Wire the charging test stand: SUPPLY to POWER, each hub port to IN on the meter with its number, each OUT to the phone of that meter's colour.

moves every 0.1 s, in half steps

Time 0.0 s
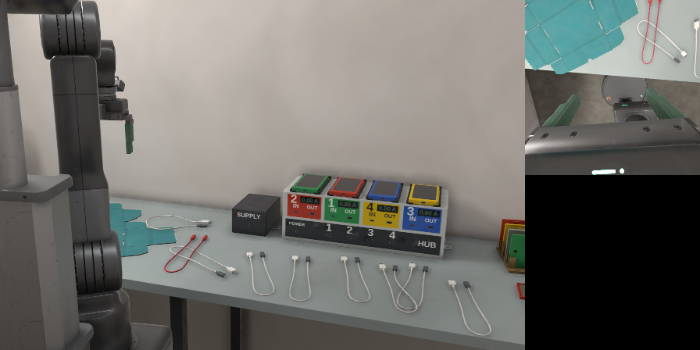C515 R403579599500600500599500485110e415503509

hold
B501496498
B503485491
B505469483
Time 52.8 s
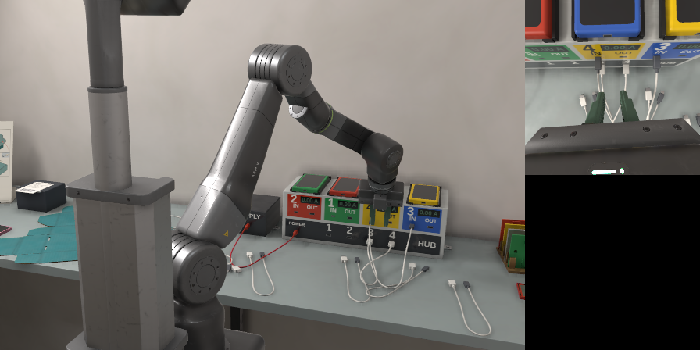C515 R576627607510591540597500477024e507522544

R412478458502486501500
R413496462500484500500
R423530478500484500500
R441560494500486500500
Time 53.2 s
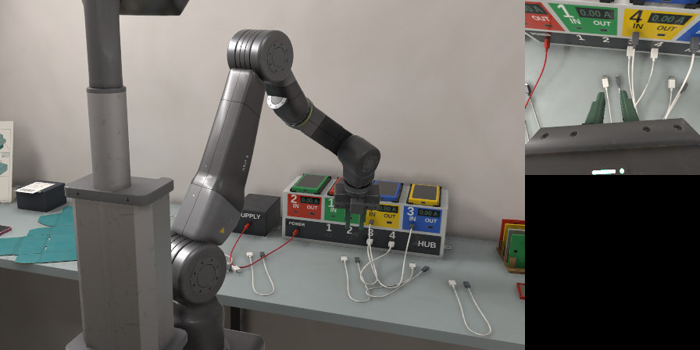C515 R559630601505591542599500488024e498515537

R467574507500488500500
R485572515500490500500
R496556513502494501500
R499536510
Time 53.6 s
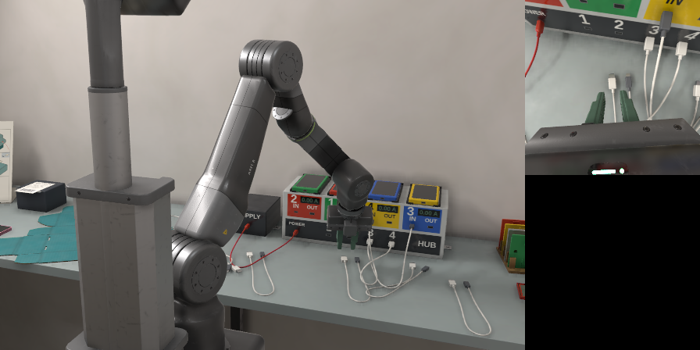C515 R556644604503591542600500494024e503520545

R499516504500498500500
hold
hold
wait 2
R499508504
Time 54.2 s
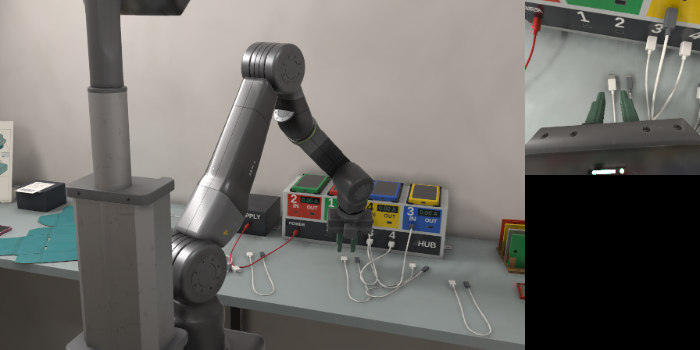C515 R556646604502591542600500495024e504521546

R499518510
R499530516
R498536520
R499532518
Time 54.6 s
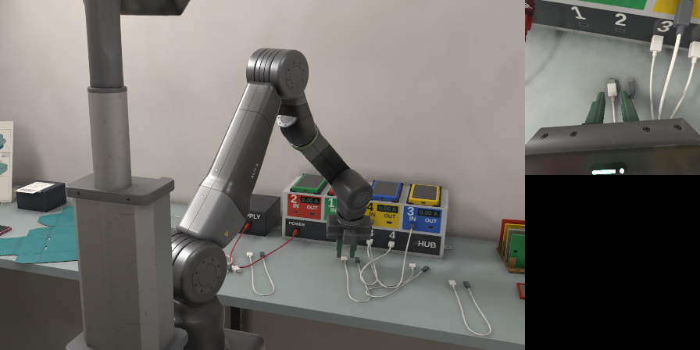C515 R557652608502591542600500495024e507525551

R498522514
hold
R498502499
hold
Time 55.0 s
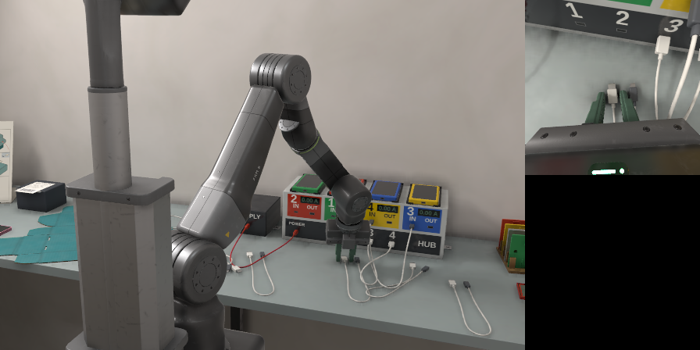C515 R557655610502591542600500495024e508527553

hold
R498498499500500500476
hold
hold
hold
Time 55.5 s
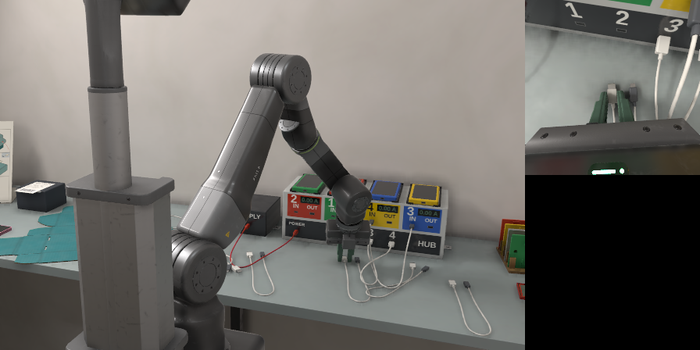C515 R557655610502591542600500495015e508527553

R498496499
R499482498
R496470499500502500500
R491466510500506500500
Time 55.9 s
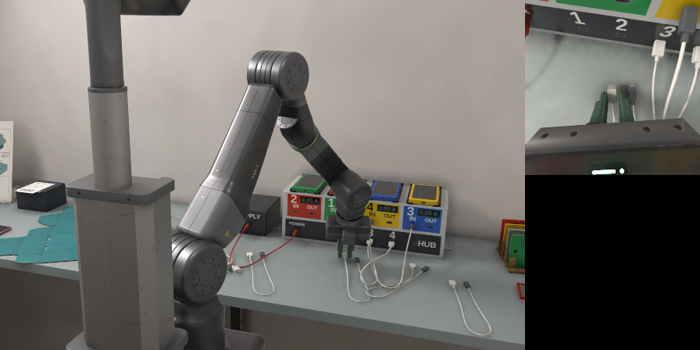C515 R556651610503591542600500493015e507526552

R482468526500512500500
R470476547500520500500
R461482564502524501500
R460486568502526499500
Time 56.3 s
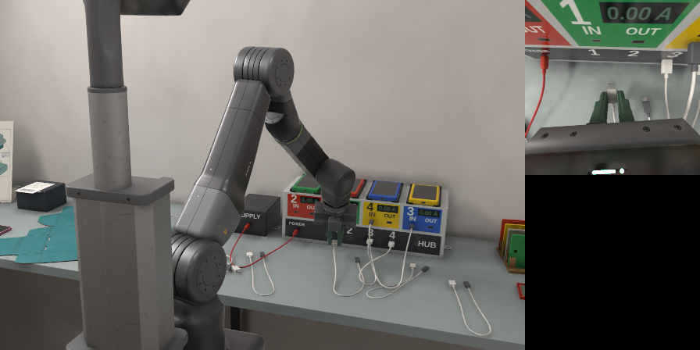C515 R550646621509591541598500478015e500524554

R466490561501524498500
R478502546500516500500
R493514531502508501500
R500512515502504501500
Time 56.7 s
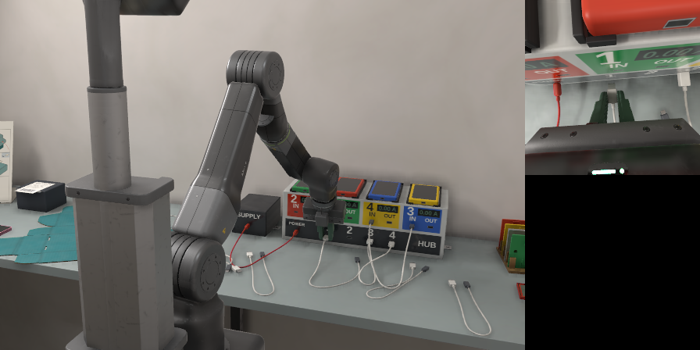C515 R547648631513591540595500468015e495526561

hold
hold
hold
R501500502
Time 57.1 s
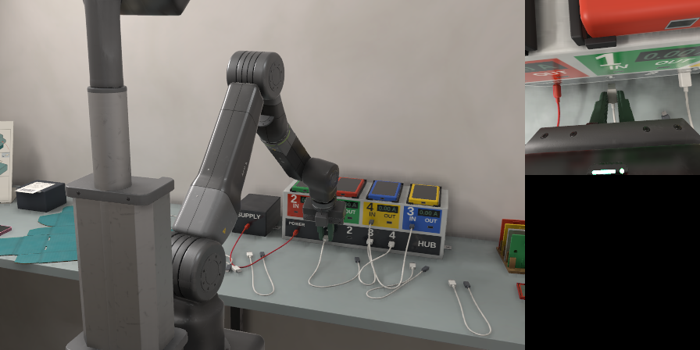C515 R547648631513591540595500468015e495526561

R504500509501498498500
R505500518
R508498523
R507498525
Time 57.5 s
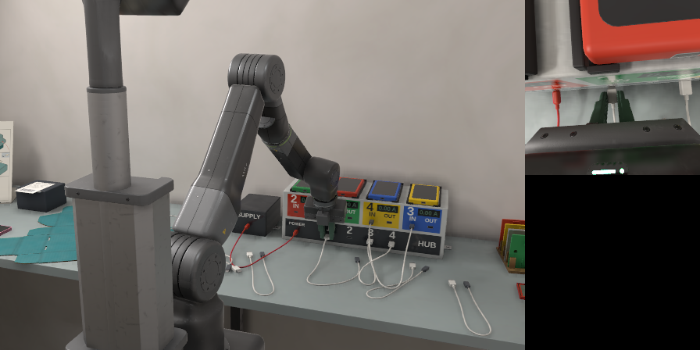C515 R548648634513591540595500469015e496528563

R510500530
R509500527
hold
R503498511
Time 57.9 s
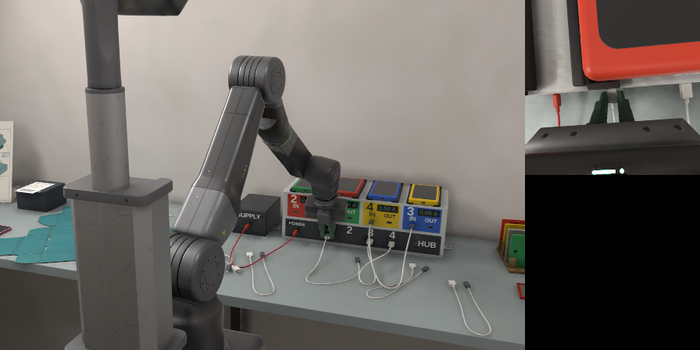C515 R548648635513591538595500469015e497529564

R500498500
R499498498
R499498498
hold
hold
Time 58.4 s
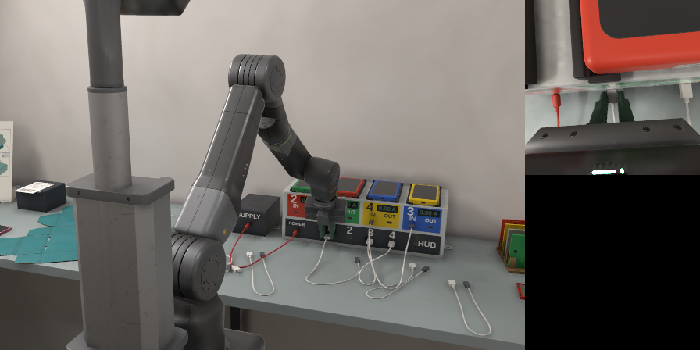C515 R548648635514591540595500469015e496528563

R498498499502500501510
R498498499500500500505
R498498499500500500500
hold
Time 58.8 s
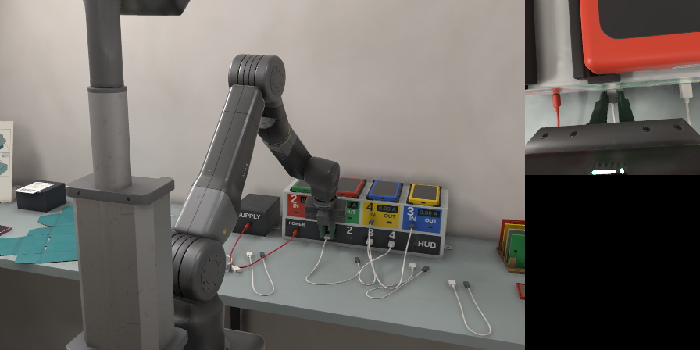C515 R548648635514591540595500469018e496528563

hold
hold
R499492496
R497480489500498500500
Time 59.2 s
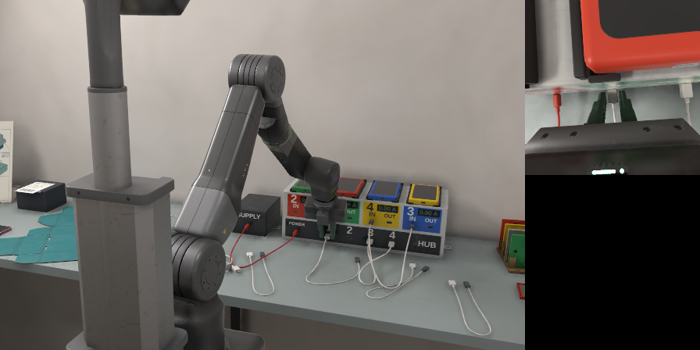C515 R548648635513590540595500469020e496528563

R496462478500496500500
R495446465500494500500
R506446450500490500500
R524462432500484500500
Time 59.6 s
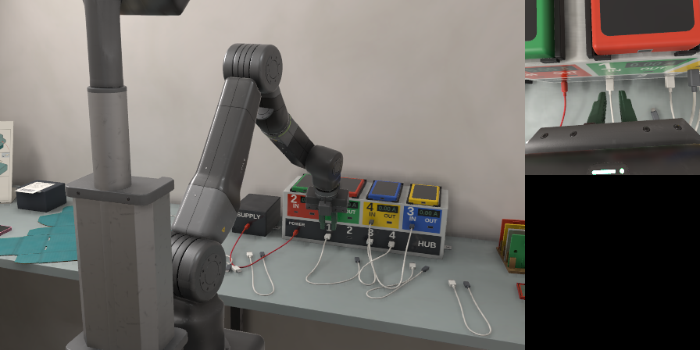C515 R548639629512590541596500472020e494521554

R541490422500480500500
R551518423500478500500
R553534432500480500500
R550536442499482502500
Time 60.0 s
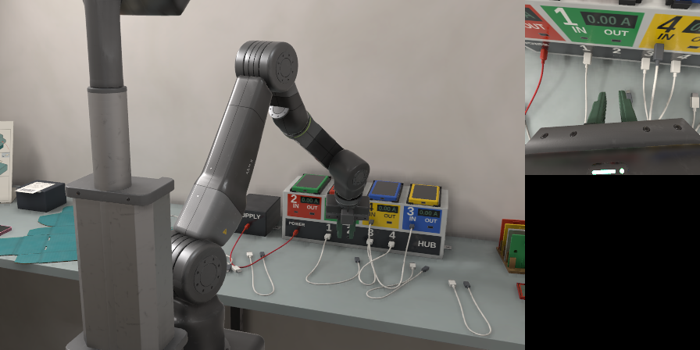C515 R559640611505590543599500488020e502521547

R539530453500486500500
R526520466500490500500
R514510479498494499500
R505504491
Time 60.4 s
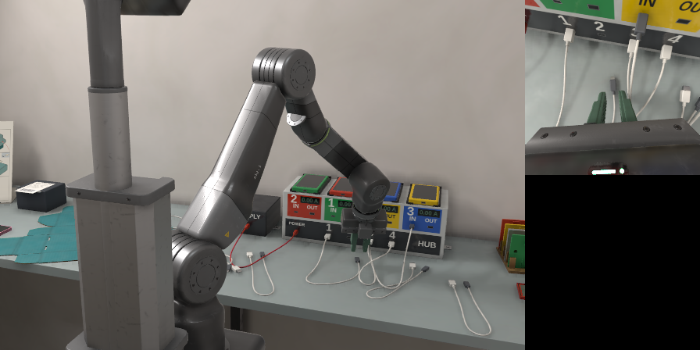C515 R565645604501590543600501496020e510524546

hold
hold
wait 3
R497496497
hold
